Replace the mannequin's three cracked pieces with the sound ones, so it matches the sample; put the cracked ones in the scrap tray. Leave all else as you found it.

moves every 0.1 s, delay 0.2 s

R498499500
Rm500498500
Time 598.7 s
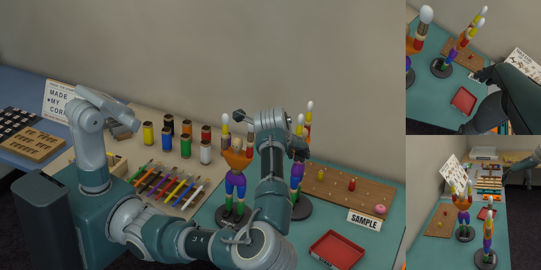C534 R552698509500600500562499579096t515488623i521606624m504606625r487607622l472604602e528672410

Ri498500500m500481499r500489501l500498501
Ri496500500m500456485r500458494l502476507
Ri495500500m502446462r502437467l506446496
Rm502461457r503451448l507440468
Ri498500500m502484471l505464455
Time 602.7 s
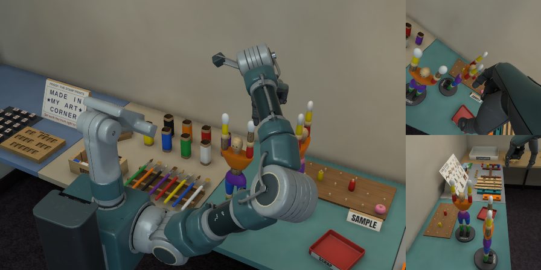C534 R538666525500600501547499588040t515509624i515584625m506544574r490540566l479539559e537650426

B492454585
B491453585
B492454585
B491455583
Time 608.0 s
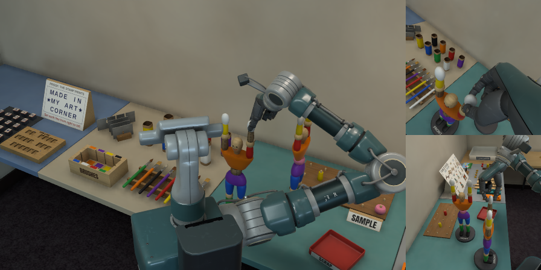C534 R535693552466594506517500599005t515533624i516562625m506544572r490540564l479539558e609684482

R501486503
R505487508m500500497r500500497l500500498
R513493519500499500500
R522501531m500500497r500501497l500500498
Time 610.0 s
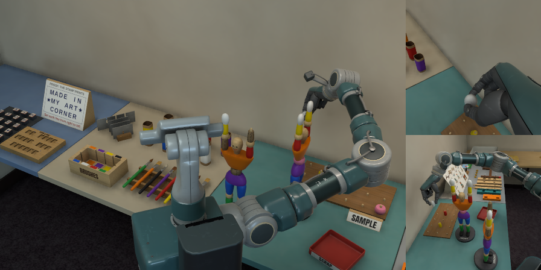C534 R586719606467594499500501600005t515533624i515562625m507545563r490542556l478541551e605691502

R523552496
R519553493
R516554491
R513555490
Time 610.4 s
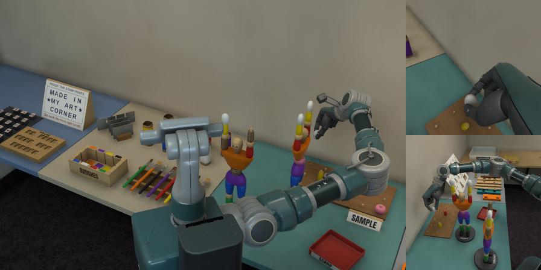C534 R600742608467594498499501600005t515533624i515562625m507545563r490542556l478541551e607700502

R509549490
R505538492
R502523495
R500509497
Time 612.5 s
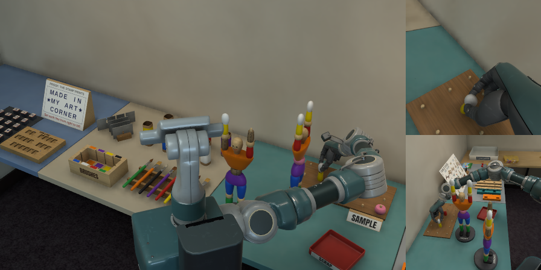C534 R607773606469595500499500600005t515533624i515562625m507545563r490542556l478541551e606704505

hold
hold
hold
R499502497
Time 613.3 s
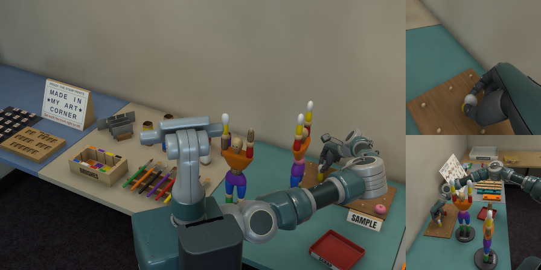C534 R607775605469595500500500600006t515533624i516562625m507545563r490542556l478541551e606705504

Rt500498500i500502500
Rt500498500i500502500
Rt500494500i500506500m500500502r500500501l500499501
Rt500493500r500499502l501498503
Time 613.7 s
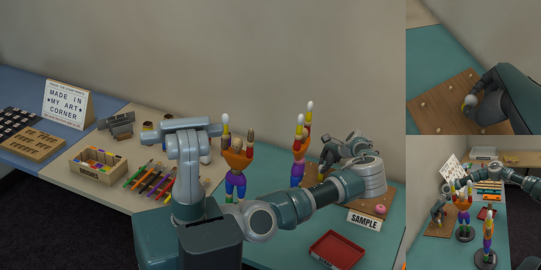C534 R607775605469595500500500600009t515531624i515564625m507545563r490541556l478541551e606705505

Rm500498507r500499506l500498505
Rm500498508r500499504
Rm500499507r500500503l500500502
Rm500500502r500500502l501500502
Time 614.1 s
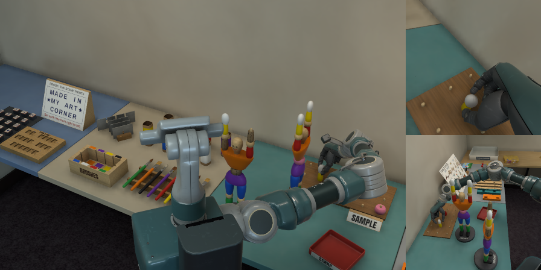C534 R607775605469595500499500600017t515524624i515570625m507543568r490540560l478539555e606705505

Rm500500502r500500502
Rm500501502r500500502
Rr500500502l500500502
Rr500500502
R500495497r500500502
R501490497
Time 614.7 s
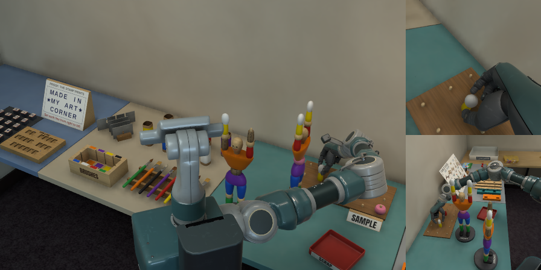C534 R607775605469595500500500600018t515524624i515570625m507543574r490540564l479539558e606705505

R503484497
R505478497
R507468497
R508459498
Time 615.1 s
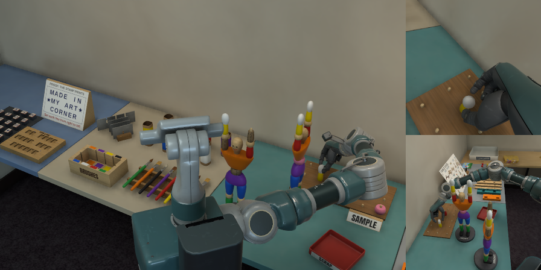C534 R607773605469595500499500600018t515524624i515570625m507544574r490540566l478539559e607705504

R502450499
R494445499
R483444500
R475447501
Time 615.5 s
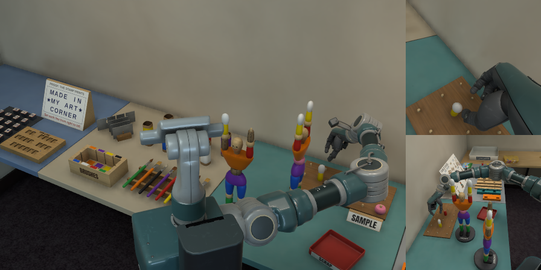C534 R611759606469595500500500600018t515524624i515570625m507544574r490540566l478539559e607705502

R468450501
R465453499
R464454497501501503500
R465454495501503506500
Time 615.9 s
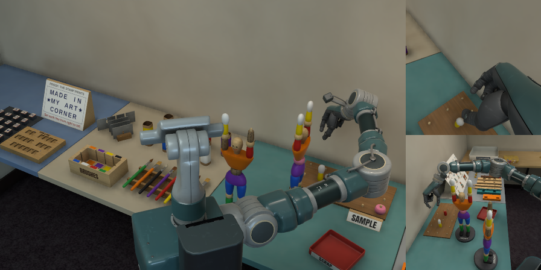C534 R602735607469595500500500600018t515524624i515570625m507544574r490540566l478539559e607699502

R465455493501505508500
R466455490501507509500
R467455486501507511500
R468455482501507512500
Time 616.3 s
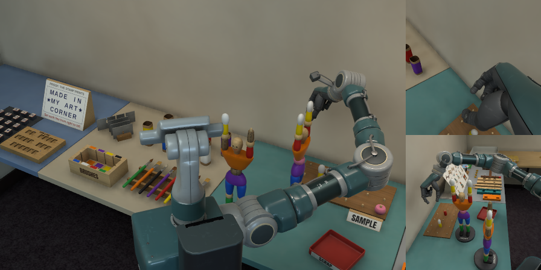C534 R588716606463593502504499600018t515524624i515570625m507544574r490540566l478539559e606693500

R469457477501505512500e504502491
R470459473501503512500
R473463467501502511500
R475467461501501510500
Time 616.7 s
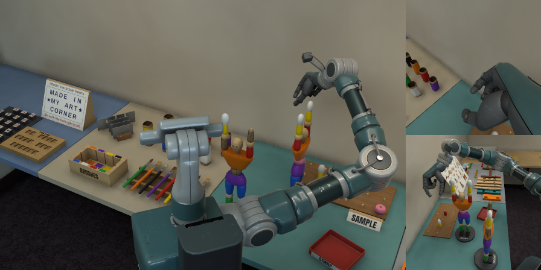C534 R576700601451587507513499599018t515524624i515570625m507544574r490540566l478539559e608692497

R476473455500500507500
R478478450500500505500e492550525
R480485447
R482491445
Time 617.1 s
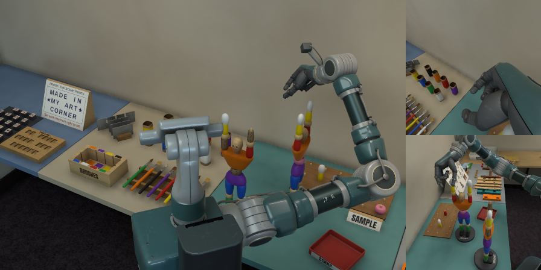C534 R565685587439578511516499599018t515524624i515570625m507544574r490540566l478539559e609703497

R482498444
R480505446e494522506
R474517458e498521497
R469527470e499522493
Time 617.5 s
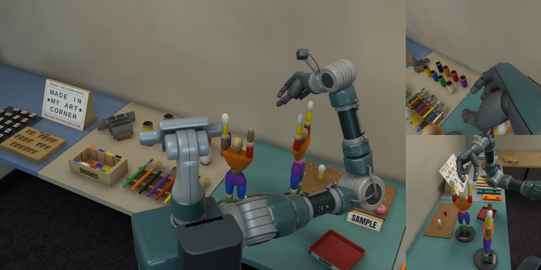C534 R556680563436576511517499599018t515524624i515570625m507544574r490540566l478539559e605719506

R469531484e497525496
R474529494e496522497
R484518500e498514497
hold
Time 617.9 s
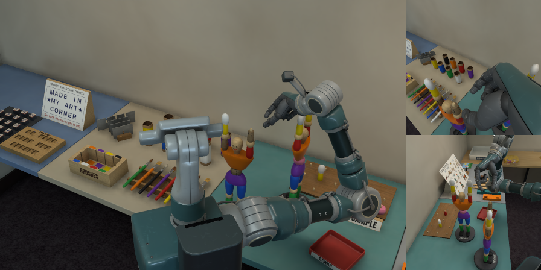C534 R545689550437577511517500599018t515524624i515570625m507544574r490540566l478539559e604727505

R499500499500500500500
R499499498
hold
R498500499
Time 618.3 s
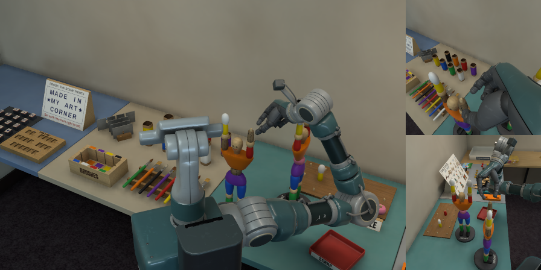C534 R541694550437577510516500599018t515524624i515570625m507544574r490540566l478539559e604730504

R495506500
R491512500t500502500i499498500
R488515501t501504499i500496499r500500499
R488514501t501502500i500498500r499500500
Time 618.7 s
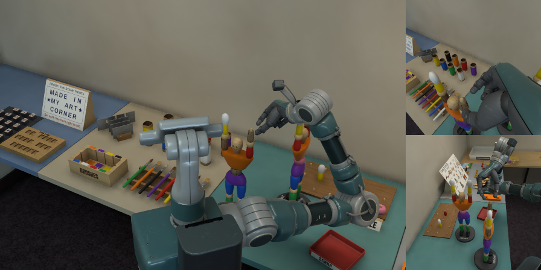C534 R541695550437577510516500599018t515524624i515570625m507544574r490540566l478539559e603731504

R490510500t500504500i500496500r500500501
R493506499r500500501
Rt500503500i500495500
Rt500503500i500495500
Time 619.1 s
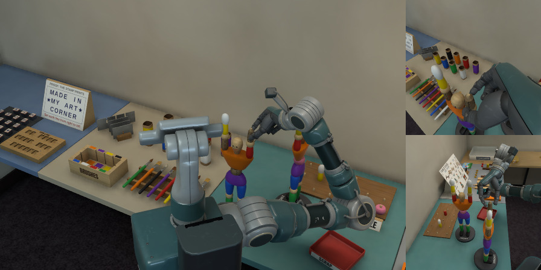C534 R536701551437577510516500599014t515527624i515567625m507544574r490540566l478539559e602735504

Rt500503500
Rt500503500
Rt500501500i501497499r500500499
Rt500505499i501492498m500500498r500500497l501500498
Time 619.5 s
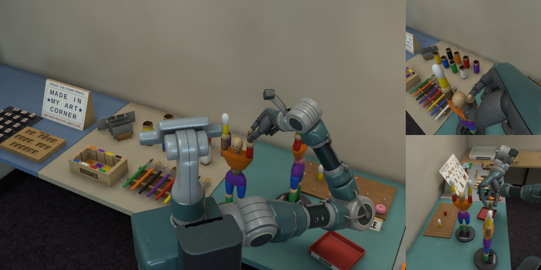C534 R536701551437577510516500599008t515530624i515562626m507544574r490540566l478539559e602735504

R500500500t500506498m500500497
Rt501508498i501492498m500500497r500500497l501500497
R499500500m500500497r500500497
Rt500508498m500500497r500500497l501500498
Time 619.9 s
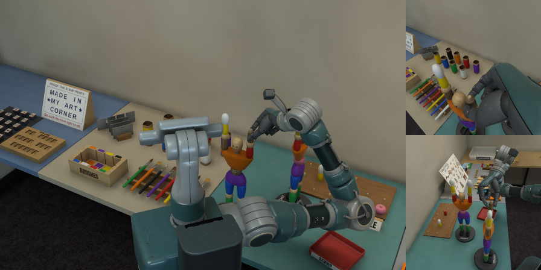C534 R536701551437577510516500599006t515531624i516560625m507544572r490540564l479539558e602735504

R499500499i501492498m500500497r500500497l500501498
Rt500509498m500500497r500500497l500500498
R499499499m500500497l500500498
R499496499m500500497r500501498l500501498
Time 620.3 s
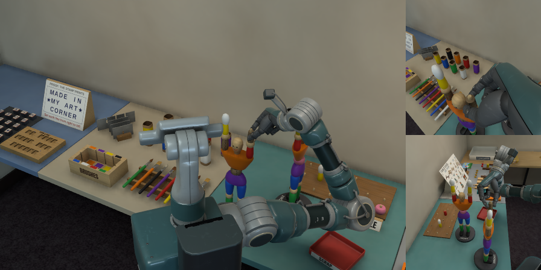C534 R536701552437577510516500599006t515531624i516560625m507544569r490540561l479539555e602735504

R499491499
R499487499m500500497r500501498l500501499
R499485498
R499485498
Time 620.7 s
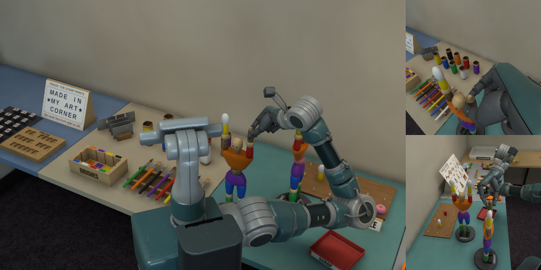C534 R536699552437577510516500599006t515532624i515560626m507544565r490541558l479540552e602734504

R499487499t501507498m500501500r499502499l500501499
R499493499
hold
hold
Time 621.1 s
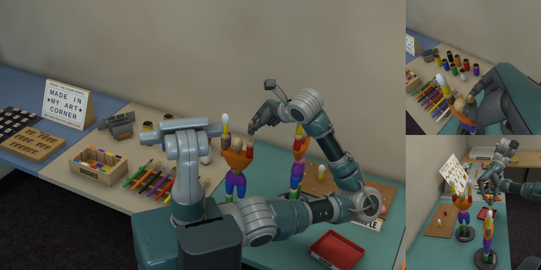C534 R536694552437577510516500599006t515531624i515560626m507545563r490542556l478541551e605727504

Rt501508497
Re502500495
Re505496490
Re507495487
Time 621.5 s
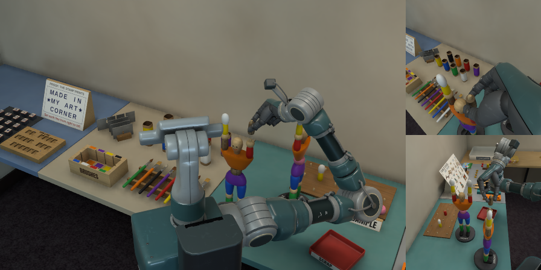C534 R536694552437577510516500599006t515532624i515560626m507545563r490543556l478542551e605726504

Re506496488
Re505495489
Re505496489
Re504498491
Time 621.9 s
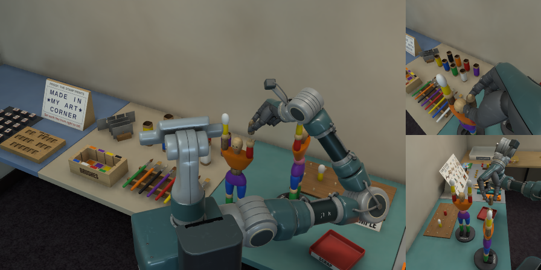C534 R536694552437577510516500599006t516532624i515560626m507545563r490543556l478542551e607723499

Re504496490
R500500499
Re503497491
Re504496489
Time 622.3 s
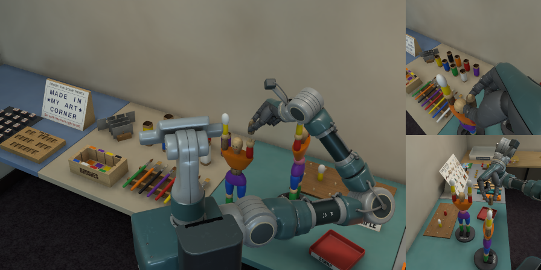C534 R536694552437577510516500599006t516532624i515560626m507545563r490543556l478542551e609721495

hold
Re502497493
Re503497491
hold
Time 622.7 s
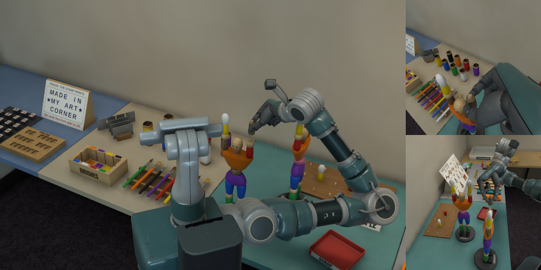C534 R536694552437577510516500599006t516532624i515560626m507545563r490543556l478542551e611718492

Re503497491
hold
Re503494490
hold
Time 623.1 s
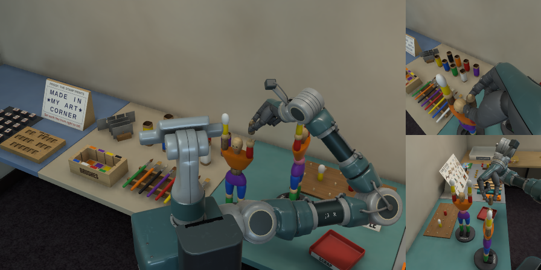C534 R536694552437577510516500599006t516532624i515560626m507545563r490543556l478542551e611716489

Re503495490
Re503494489
hold
Re502497493
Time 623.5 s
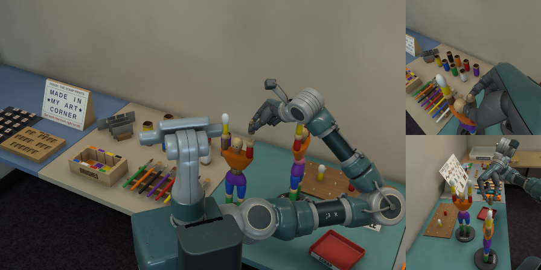C534 R536694552437577510516500599006t516532624i515560626m507545563r490543556l478542551e612714487

hold
hold
hold
R499499499
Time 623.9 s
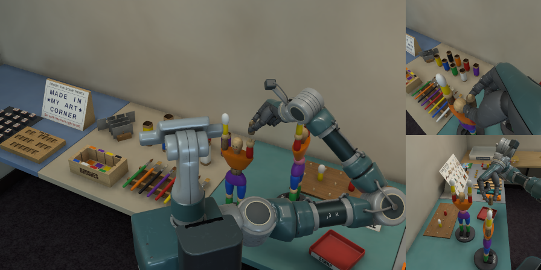C534 R536694552437577510516500599006t516532624i515560626m507545563r490543556l478542551e613712484

hold
R501496497
R505495495t500507499i501491497m500500499
R514503489e501514486
R523514483e502529474
R530525477500497500500t501509498e499543466
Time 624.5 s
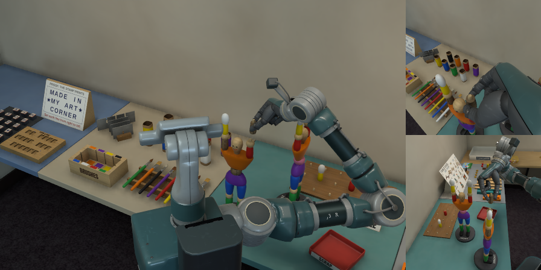C534 R538693551437577510516500599007t515531624i516560625m507545563r490543556l478542551e613712484

R534533475500493500500e493551465
R534538475499490500500e489551462
R533539477499489500500
R531541478499488499500
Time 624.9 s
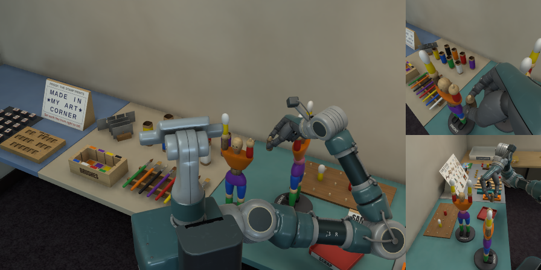C534 R551704542436576507510500599007t515531624i516559625m507545562r490543556l478542551e612728472

R530543479499487499500
R529544481499486499500
R527545482500485499500
R526546482500485499500e487514474
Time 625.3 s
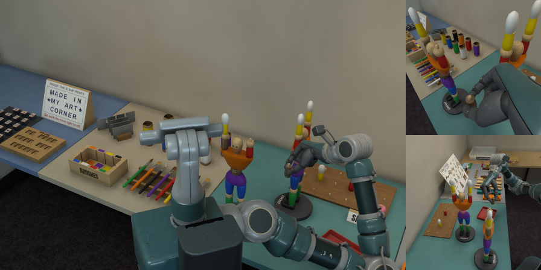C534 R564722532436577495493501600007t515531624i516559625m507545562r490543556l478542551e606744457

R525547482499485499500e489508475
R526546482499486499500e490507482
R526546482500486499500e491508489
R527545482500487499500
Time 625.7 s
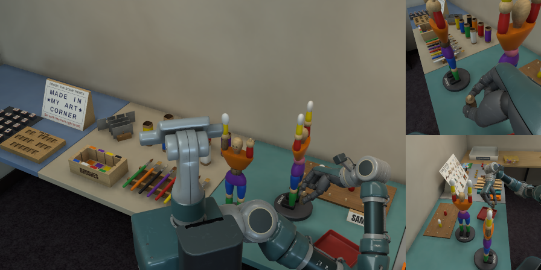C534 R574738525438577482475502597007t515531624i516559625m507545562r490543556l478542551e600752447

R528545481499488499500
R528544481499490499500
R526543482500491499500e501491489
R519536486500494499500e503489490
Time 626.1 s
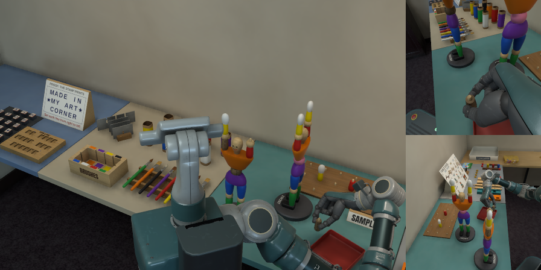C534 R585757517443577471458503591007t515531624i516559625m507545562r490543556l478542551e596755442

R511528492500497499500e501495494
R504516497
hold
hold
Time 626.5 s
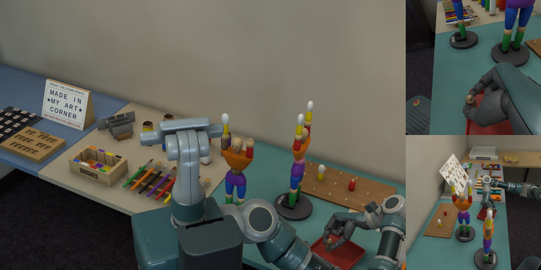C534 R594774511446576466450503586007t515531624i516559625m507545562r490543556l478542551e596753439

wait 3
R499499502
hold
R498500502
hold
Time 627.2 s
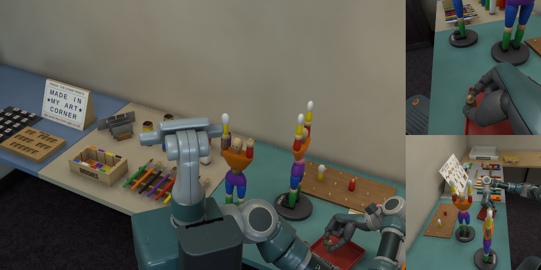C534 R594774511446577466450503586007t515531624i516559625m507545562r490543556l478542551e596754439

hold
R503507500
R506516500
R506520500
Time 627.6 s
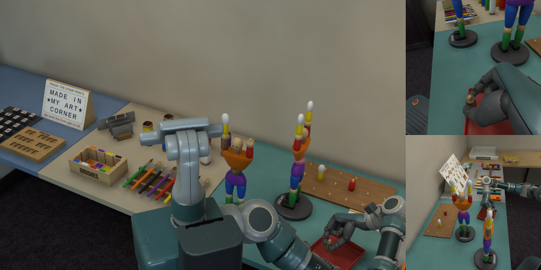C534 R594774512446577466450503586007t515531624i516559625m507545562r490543556l478542551e596754439

R503519501
R501516500
R500511500t501507498i501494498
R499506500t500502499i500498499
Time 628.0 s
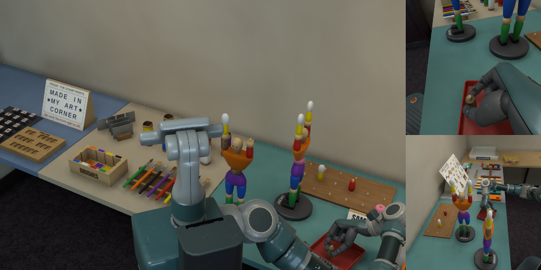C534 R597781512446577466450503586007t515531624i516559625m507545562r490543556l478542551e595755440

Rt500499500i500501500
Rt500499500i500501500
Rt500498500i500502500
Rt500498500i500502500
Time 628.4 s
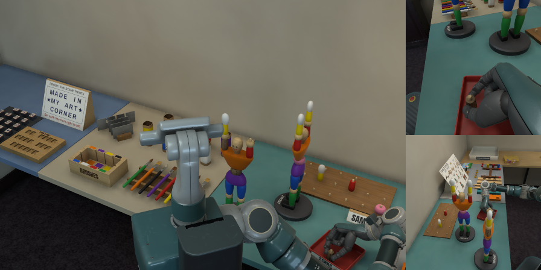C534 R597785512446577466450503586008t515530624i515561625m507545562r490543556l478542551e595756440

Rt500495500i499506500m500500502r500499501l500499501
Rt500495500i500507500m500497504r500497503
Rm499500505r500498506l501498505
Ri500503500m499500506l501499504
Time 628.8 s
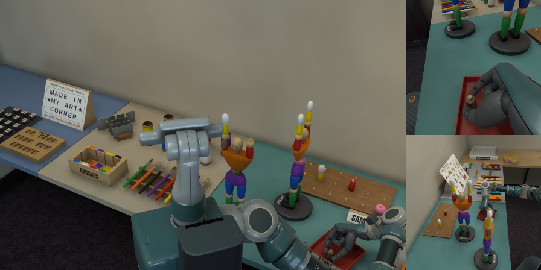C534 R597784512446577466450503586013t515527624i515564625m507545563r490542556l478541551e595756440

Rm500500506
Rm500500506r500500502l500500502
Rm500499503r500500502
Rm500500502r500500502l500500502
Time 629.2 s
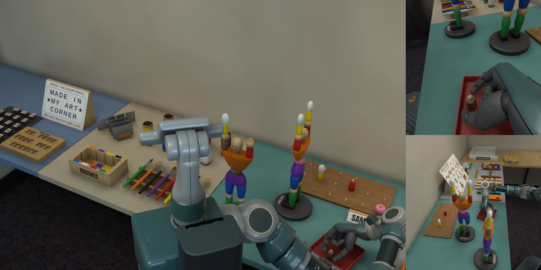C534 R597784512446577466450503586018t515524624i515570625m506544570r490540562l478540556e595756440

Rr500500502
Rr500500502l500500502
R501497502
R504493503l501500501
R507488505
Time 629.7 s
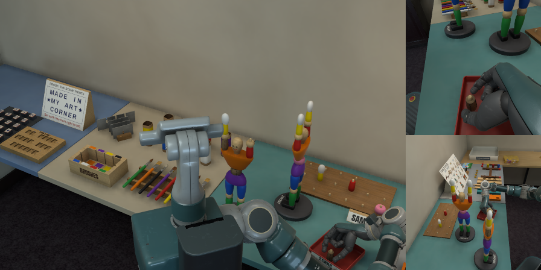C534 R597784512446577466450503586018t515523624i515570625m507543574r490540566l478540559e595756440

R508484507t500498500i500502500
R503477511
R494471514500501499500l500499500
R481464517500503499500
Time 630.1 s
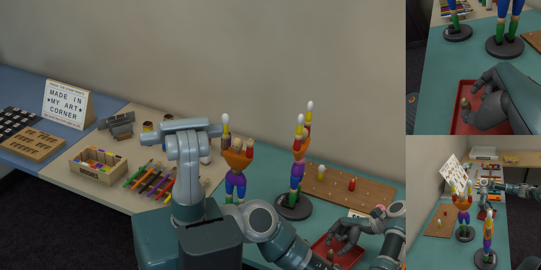C534 R600779514446577466450503586020t515523624i515571625m507543574r490540566l479540559e597754442

R472460519500505499500
R466458519501507499500e505494504
R465457519501508498500
R465456517501509498500
